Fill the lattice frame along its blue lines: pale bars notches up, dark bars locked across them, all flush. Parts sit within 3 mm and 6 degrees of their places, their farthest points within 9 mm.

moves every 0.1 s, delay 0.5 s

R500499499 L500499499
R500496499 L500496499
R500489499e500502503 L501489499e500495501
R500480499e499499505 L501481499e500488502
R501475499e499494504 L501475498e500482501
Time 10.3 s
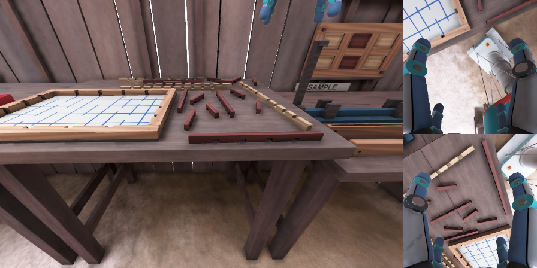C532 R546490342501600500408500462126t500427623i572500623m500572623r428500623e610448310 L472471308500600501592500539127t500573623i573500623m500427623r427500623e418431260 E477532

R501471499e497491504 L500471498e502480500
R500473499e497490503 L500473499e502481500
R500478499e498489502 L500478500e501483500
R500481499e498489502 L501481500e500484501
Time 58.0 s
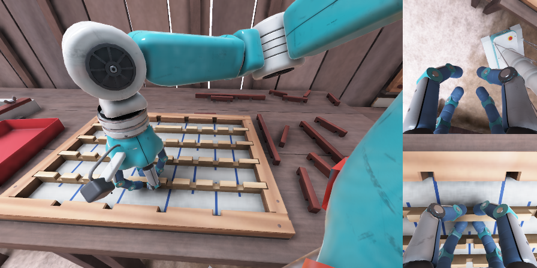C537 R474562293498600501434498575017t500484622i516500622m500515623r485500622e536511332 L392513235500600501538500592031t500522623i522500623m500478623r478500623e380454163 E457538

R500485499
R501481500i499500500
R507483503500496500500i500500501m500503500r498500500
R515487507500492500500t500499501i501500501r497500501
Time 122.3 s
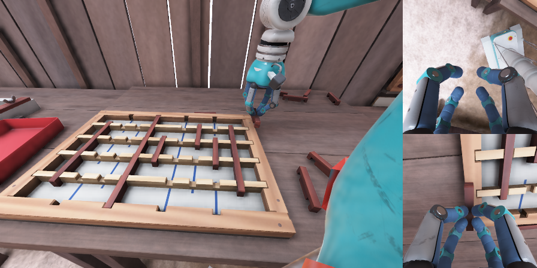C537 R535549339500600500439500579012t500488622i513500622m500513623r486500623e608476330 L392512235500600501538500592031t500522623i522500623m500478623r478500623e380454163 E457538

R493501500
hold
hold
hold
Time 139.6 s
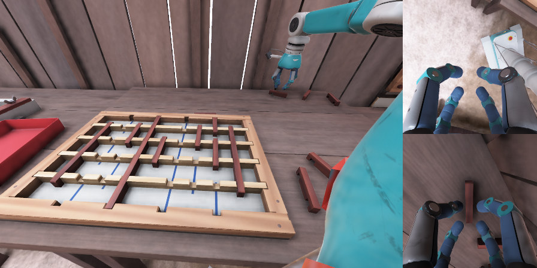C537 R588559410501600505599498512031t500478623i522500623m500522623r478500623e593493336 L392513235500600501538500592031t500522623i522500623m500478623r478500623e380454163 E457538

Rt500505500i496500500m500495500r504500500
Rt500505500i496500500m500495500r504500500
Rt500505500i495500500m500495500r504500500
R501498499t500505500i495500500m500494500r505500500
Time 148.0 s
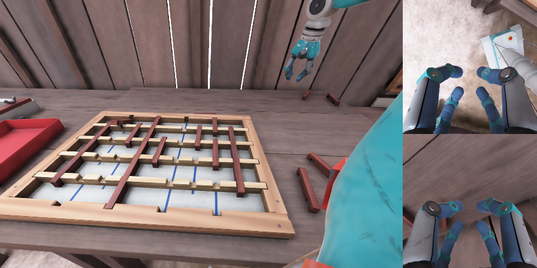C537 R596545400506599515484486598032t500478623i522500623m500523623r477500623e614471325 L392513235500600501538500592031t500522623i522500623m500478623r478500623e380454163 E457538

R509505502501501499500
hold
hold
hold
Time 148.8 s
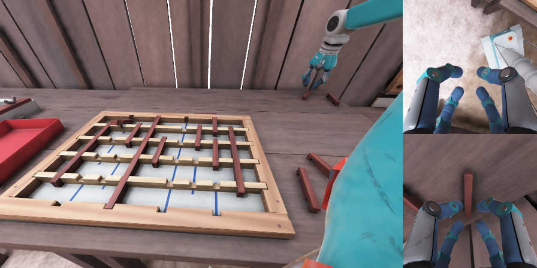C537 R619555407508598518493482598032t500478623i522500623m500523623r477500623e609484328 L392513235500600501538500592031t500522623i522500623m500478623r478500623e380454163 E457538

R500511498
R500513498
R500513499
R500511500t500505500i496500500m500497500r504500500
R500507500i495500500m500496500r505500500
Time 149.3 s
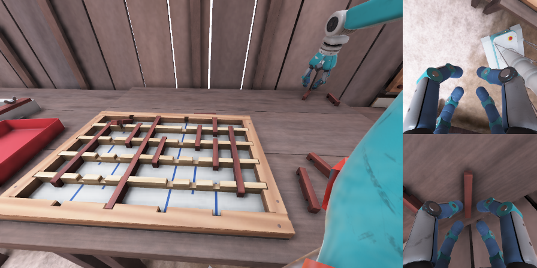C537 R619556407508598518493482598032t500478623i522500623m500523623r477500623e609485328 L392513235500600501538500592031t500522623i522500623m500478623r478500623e380454163 E457538

R500503499t500505500i495500500m500496500r505500500
Rt500505500i494500500m500496500r505500500
Rt500505500i494500500m500496500r505500500
Rt500502500i499500500m500496500r505500500
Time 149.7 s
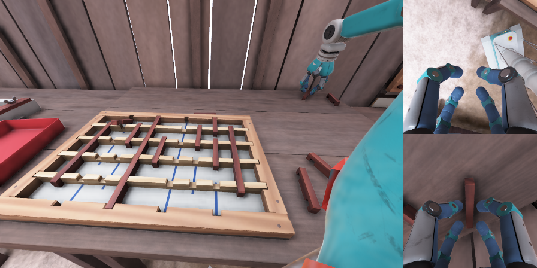C537 R619563407508598518495482598032t500478623i522500623m500523623r477500623e607489328 L392513235500600501538500592031t500522623i522500623m500478623r478500623e380454163 E457538

Rt500500499m500495500r505500500
Rm500495500r506500500
R501495500m500495500r506500499
R500489500t500507498i490500496m500493497r508500496
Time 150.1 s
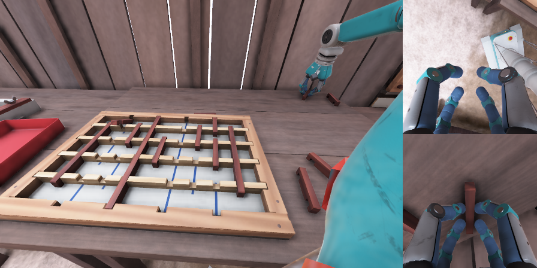C537 R618564407508598518494482598021t500484624i517500624m500518623r483500623e607490328 L392513235500600501538500592031t500522623i522500623m500478623r478500623e380454163 E457538

R500481499t500516491i476500486m500479486r521500485
R499476498t500524485i466500475m500468474r532500473
R493477496500499500500t500524483i465500472m500465470r535500469
R485482491500498500500m500466472r535500470e513478494
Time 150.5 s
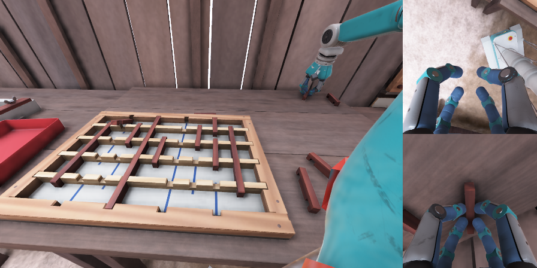C537 R618564407508598518494482598018t500484623i517500624m500514624r487500624e607489328 L392513235500600501538500592031t500522623i522500623m500478623r478500623e380454163 E457538

R473487483500497500500m500466471e516472489
R461491475500496500500e515470489
R453496469499494500500e509470491
R449499467499494501500
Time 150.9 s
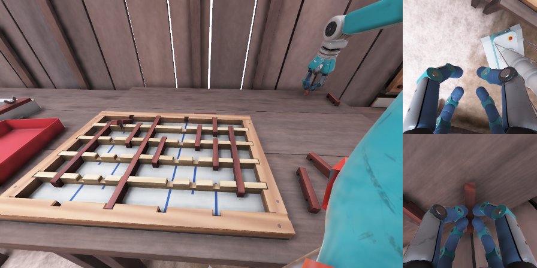C537 R618558406508598518494482598012t500488621i514500623m500514624r487500624e610485327 L392513235500600501538500592031t500522623i522500623m500478623r478500623e380454163 E457538

R448500466499494501500
R448500466500494501500
R448499466500494500500
R449499466499494500500
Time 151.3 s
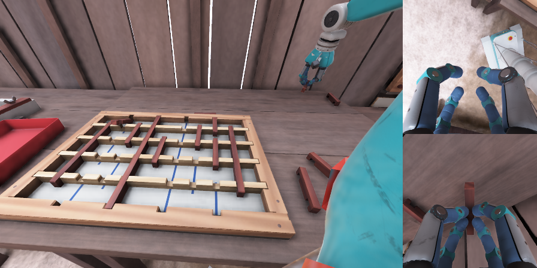C537 R605551399508598519489482598012t500488621i514500623m500514624r487500624e617470323 L392512235500600500538500592031t500522623i522500623m500478623r478500623e380454163 E457538

R449499467499493501500
R449499467500494501500
R449499467500494500500
R449499467500494500500
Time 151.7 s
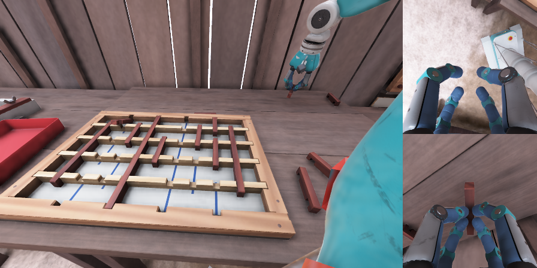C537 R583552384506598519481482596012t500488621i514500623m500514624r487500624e616463322 L392512235500600501538500592031t500522623i522500623m500478623r478500623e380454163 E457538

R449499467499494501500
R449499467499494501500
R449499467500494500500
R449500467500494500500
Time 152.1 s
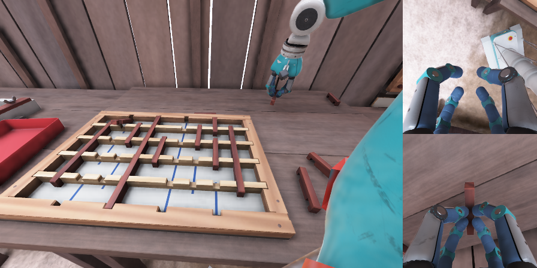C537 R564551372504598519473482595012t500488621i514500623m500514624r487500624e615468324 L392512235500600501538500592031t500522623i522500623m500478623r478500623e380454163 E457538

R449500467500494500500
R449499467500494500500
R449499467500494500500
R449499468500494500500
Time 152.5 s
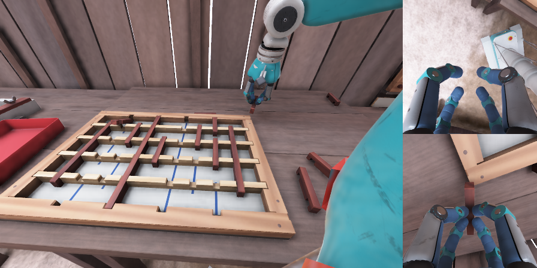C537 R539551356502598519463483591012t500488621i514500623m500514624r487500624e605487330 L392512235500600501538500592031t500522623i522500623m500478623r478500623e380454163 E457538

R449499468500494501500
R449499467499494501500e443508507
R449499466499494500500e441494510
R449498468500494500500e440494504
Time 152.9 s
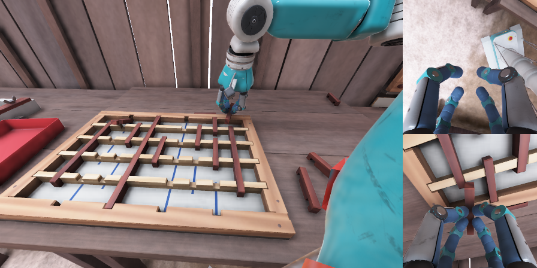C537 R519551344500598520456482588012t500488621i514500623m500514624r487500624e592499334 L392512235500600501538500592031t500522623i522500623m500478623r478500623e380454163 E457538

R449499467500494500500e440494499
R449500467500494501500e441495493
R449501468500494501500e444499486
R450503468499494500500e447503480
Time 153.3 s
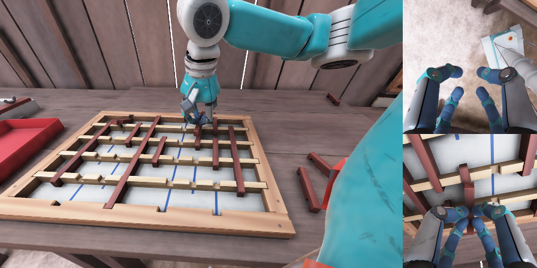C537 R497551330498598519448483584012t500488621i514500623m500514624r487500624e568508337 L392512235500600501538500592031t500522623i522500623m500478623r478500623e380454163 E457538

R456504471500495500500e455503479
R464504476500496501500e464501480
R475503484500497501500
R486502490500498501500
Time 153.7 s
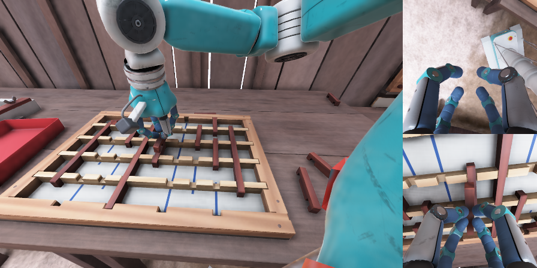C537 R475552316497598520441482579012t500488621i514500623m500514624r487500624e542505337 L392513235500600501538500592031t500522623i522500623m500478623r478500623e380454163 E457538

R494501495
hold
hold
hold
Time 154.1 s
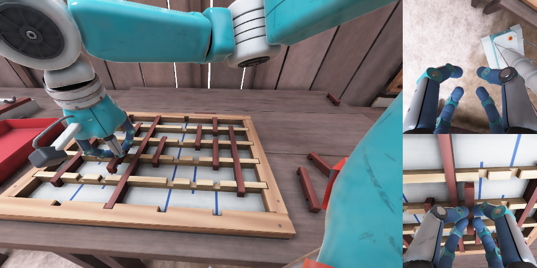C537 R456554304496598519435483574012t500488621i514500623m500514624r487500624e522506329 L392513235500600501538500592031t500522623i522500623m500478623r478500623e380454163 E457538

hold
R501495500
R501493499499500499500
R501493498497501498500
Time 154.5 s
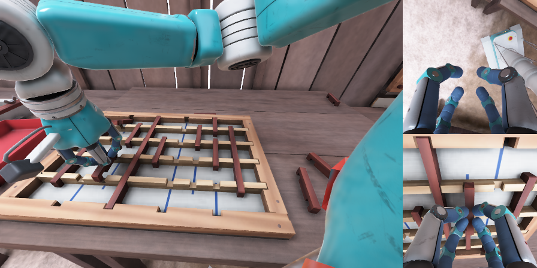C537 R452555301495598519434482573012t500488621i514500623m500514624r487500624e518506326 L392513235500600501538500592031t500522623i522500623m500478623r478500623e380454163 E457538

R501495497495502497500
R500497498496502497500
R500498498498501497500
hold
hold
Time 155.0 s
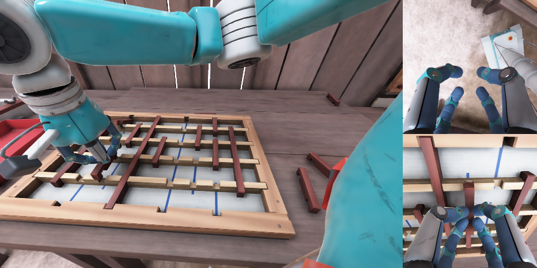C537 R452553301496598517434485574012t500488621i514500623m500514624r487500624e518505326 L392513235500600501538500592031t500522623i522500623m500478623r478500623e380454163 E457538

R501499500
hold
hold
R501502500
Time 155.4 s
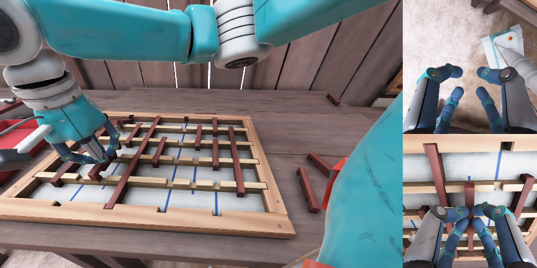C537 R452553300500599513435490576012t500488621i514500623m500514624r487500624e517505326 L392513235500600501538500592031t500522623i522500623m500478623r478500623e380454163 E457538

R501506500500500499500
R501510500
R500511499
R500510499
R501509499
R501512499
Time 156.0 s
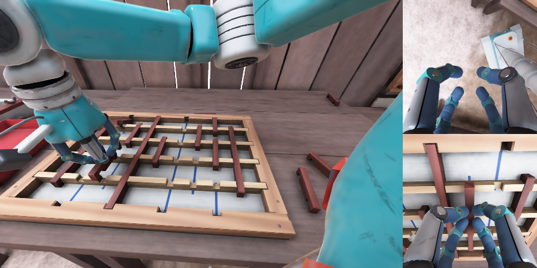C537 R452553300500599513435490575012t500488621i514500623m500514624r487500624e517505326 L392513235500600501538500592031t500522623i522500623m500478623r478500623e380454163 E457538

R501513500
R501508500
R502507500
hold
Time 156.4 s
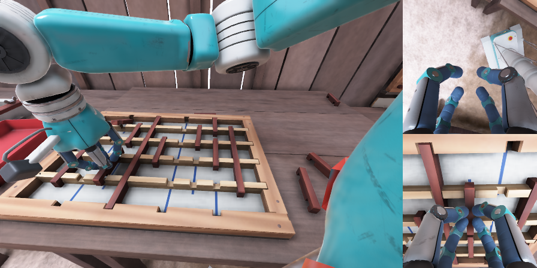C537 R452558301501599513435491575012t500488621i514500623m500514624r487500624e517507325 L392513235500600501538500592031t500522623i522500623m500478623r478500623e380454163 E457538

hold
R501504500t500519487i469500477m500469475r532500474
R501501500t500509495i482500489m500482488r518500487
Rt500496500i500500498m500500497r499500497
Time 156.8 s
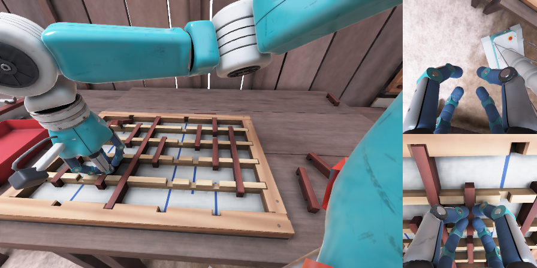C537 R451561301500599513435490575012t500488621i514500623m500514623r487500624e517508324 L392513235500600501538500592031t500522623i522500623m500478623r478500623e380454163 E457538

R502500500t500491502i507500501m500507500r492500500
Rt500489502i508500501m500508500r491500500
Rt500489503i509500502m500508501r491500501
Rt500496501i507500501m500503500r496500500
R500499499m500501500r499500500
R500497498r501500500
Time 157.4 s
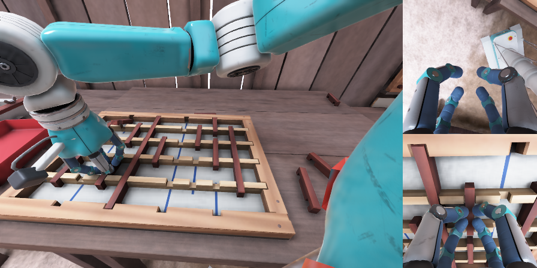C537 R452561300501599513435491575013t500488621i514500622m500514622r486500622e518508324 L392513235500600500538500592031t500522623i522500623m500478623r478500623e380454163 E457538

R500495498i502500501m500499500
R500489498t500504499i495500499m500494498r506500498
R500482498t500507497i489500496m500489496r511500496
R504482501i490500496m500491496r509500496
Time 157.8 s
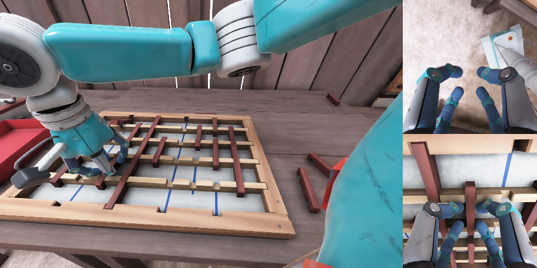C537 R452561301501599513435491576029t500479623i520500622m500521623r478500623e518508324 L392513235500600500538500592031t500522623i522500623m500478623r478500623e380454163 E457538

R511489505t500500499i498500499m500499499r501500499
R523496511500501500500t500494502i507500503m500508503r493500503
R536498517t500492503i510500504m500510504r490500504
R546498522501502499500t500495502e543499523
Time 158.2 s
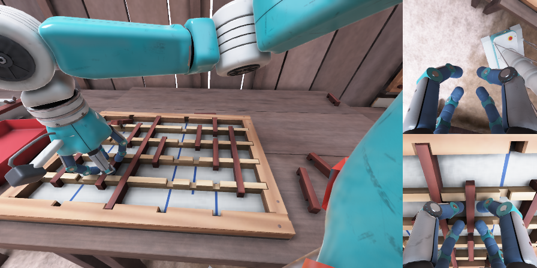C537 R452557300501599513435491575021t500482622i518500622m500517621r483500621e517507325 L392513235500600501538500592031t500522623i522500623m500478623r478500623e380454163 E457538

R553499526i504500501
R555499527500502499500
R555499527500502499500
R556499526
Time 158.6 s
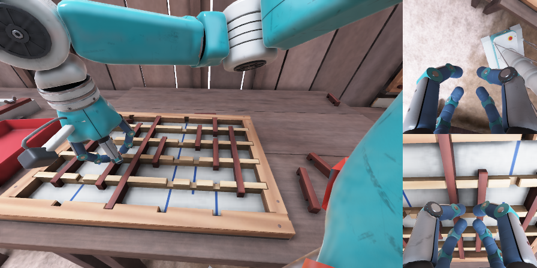C537 R459554304501599513436490576022t500481622i517500622m500517621r483500621e522507328 L392513235500600501538500592031t500522623i522500623m500478623r478500623e380454163 E457538

R555499526500501499500
R555498527500502499500
R555499527501502499500
R555499527
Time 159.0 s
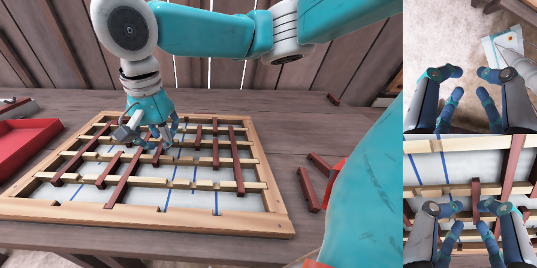C537 R481554315502599514438491578031t500478623i522500623m500522623r478500623e543506337 L392513235500600501538500592031t500522623i522500623m500478623r478500623e380454163 E457538

R555498526500501499500
R555498526500502499500
R554499527501502499500e546457486
R555499527501502499500
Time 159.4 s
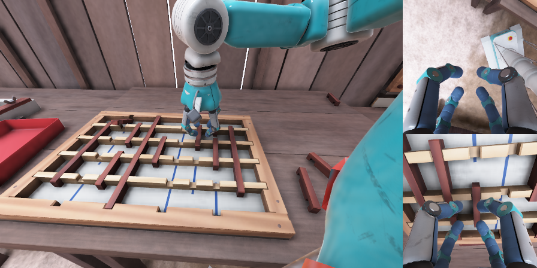C537 R504554327503599514439491579031t500478623i522500623m500522623r478500623e569500341 L392513235500600501538500592031t500522623i522500623m500478623r478500623e380454163 E457538

R555498528
R555498528500502499500
R554498527
R554499527500502500500
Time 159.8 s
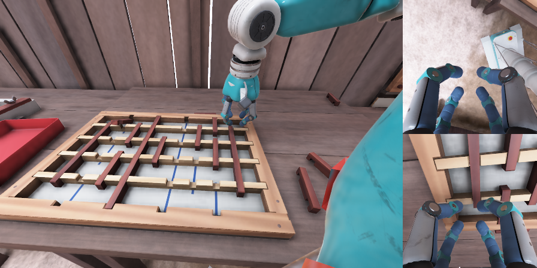C537 R528554339505599514441491580031t500478623i522500623m500522623r478500623e593487337 L392513235500600501538500592031t500522623i522500623m500478623r478500623e380454163 E457538

R555499528501502500500
R555499528501502499500
R555498527
R555498527500501499500
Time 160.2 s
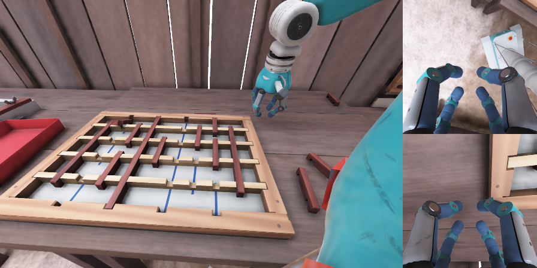C537 R554555352506599515443491582031t500478623i522500623m500522623r478500623e610462328 L392513235500600501538500592031t500522623i522500623m500478623r478500623e380454163 E457538

R555498528501502499500
R555499528
R555499527501501499500
R555499527501501499500
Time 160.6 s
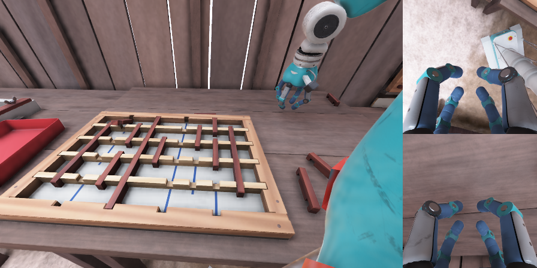C537 R577555364507599515445491583031t500478623i522500623m500522623r478500623e612450322 L392513235500600501538500592031t500522623i522500623m500478623r478500623e380454163 E457538

R555499527500502499500
R554500527
R555502528501501499500
R551503526501501499500
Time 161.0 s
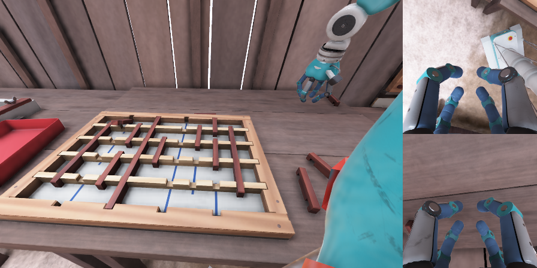C537 R601555376508598516447491584031t500478623i522500623m500522623r478500623e613448321 L392513235500600501538500592031t500522623i522500623m500478623r478500623e380454163 E457538

R544504522501501499500
R534503517
R523502511
R513500506
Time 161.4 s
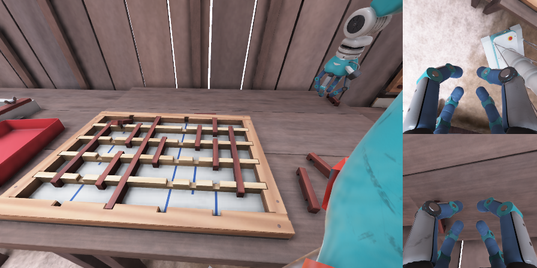C537 R622555386509598515449492586031t500478623i522500623m500522623r478500623e614453322 L392513235500600501538500592031t500522623i522500623m500478623r478500623e380454163 E457538

hold
hold
R501499500500501500500
R501499500
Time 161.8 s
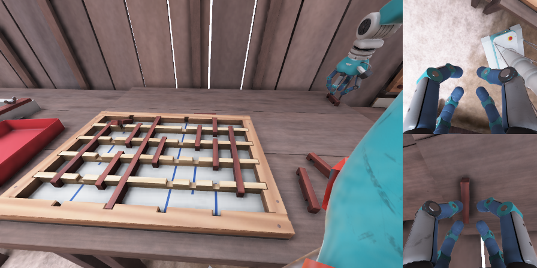C537 R638558394510598516450491586031t500478623i522500623m500522623r478500623e614468325 L392513235500600501538500592031t500522623i522500623m500478623r478500623e380454163 E457538

hold
R499499499
R498500497500501500500
R498504497
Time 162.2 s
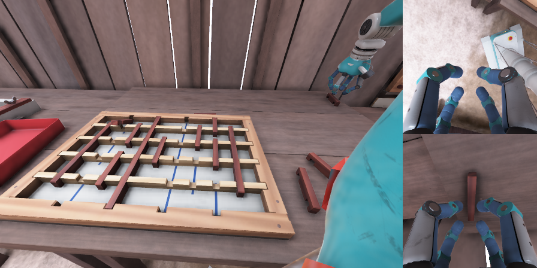C537 R640558396510598516450491586031t500478623i522500623m500522623r478500623e613472326 L392513235500600501538500592031t500522623i522500623m500478623r478500623e380454163 E457538

R499509498
R500512499
R500512499
R501509500t500505500i495500500m500495500r506500500
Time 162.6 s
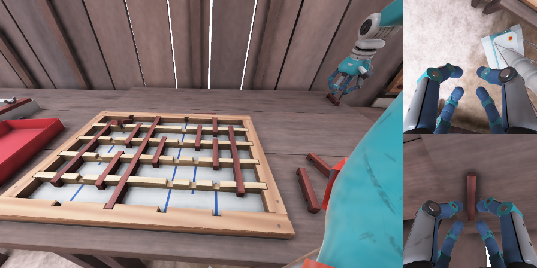C537 R640558395510598516451491587031t500478623i522500623m500522623r478500623e613472326 L392513235500600501538500592031t500522623i522500623m500478623r478500623e380454163 E457538

R500506499
R500502500t500505500i495500500m500495500
Rt500505500i494500500m500494500r506500500
Rt500505500i494500500m500495500r506500500
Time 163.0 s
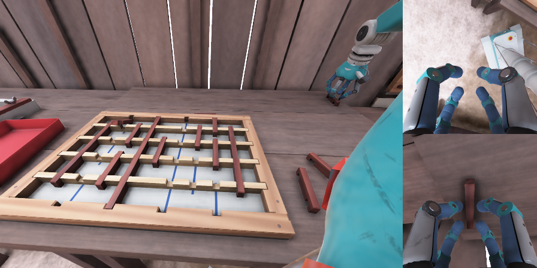C537 R640562395510598516451491587031t500478623i522500623m500522623r478500623e613474326 L392513235500600501538500592031t500522623i522500623m500478623r478500623e380454163 E457538

Rt500500499i499500500m500494500r506500500
Rt500505497i491500496m500492496r508500496
R500497499t500515491i477500486m500479486r522500486
R500492499t500524485i466500475m500468475r532500474
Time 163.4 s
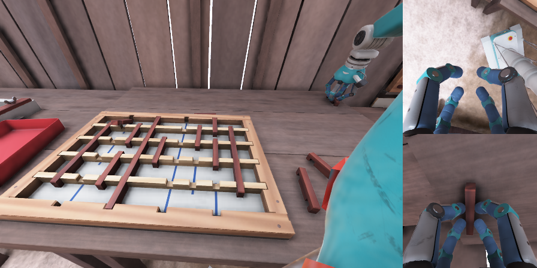C537 R640565395510598516451491587022t500483623i518500623m500518623r483500623e613477326 L392513235500600501538500592031t500522623i522500623m500478623r478500623e380454163 E457538

R501485499t500525484i466500473m500467473r534500472
R501478500t500523485r534500471
R497476498t500522485
R489478495
